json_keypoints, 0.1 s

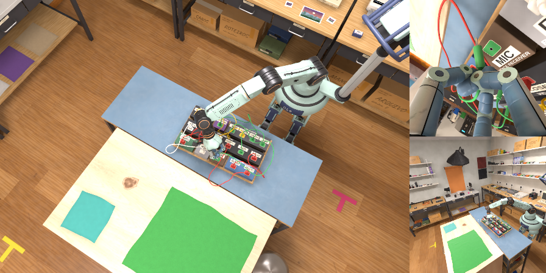R 590 -205 98, 18 51 -84, -98 1 -21, 7, tips 0 2 132, -12 -12 114, 16 6 125. Base. Camera 1089 -24 1626, -34 -18 -92, -51 86 2
{"arm": {"points": [568.7, -266.3, 199.6, 603.8, -205.6, 101.3, 577.1, -205.4, 95.6], "thumb": [0.0, 1.7, 132.1], "index": [-11.6, -11.8, 114.3], "middle": [15.7, 6.1, 125.3]}, "base": [0.0, 0.0, 0.000]}

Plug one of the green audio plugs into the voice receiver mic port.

{"arm": {"points": [568.7, -265.8, 200.0, 608.9, -205.5, 102.5, 572.2, -205.2, 94.8], "thumb": [0.0, 16.0, 118.1], "index": [-9.9, -5.8, 121.3], "middle": [19.0, -10.7, 112.5]}, "base": [0.0, -0.1, 0.000]}
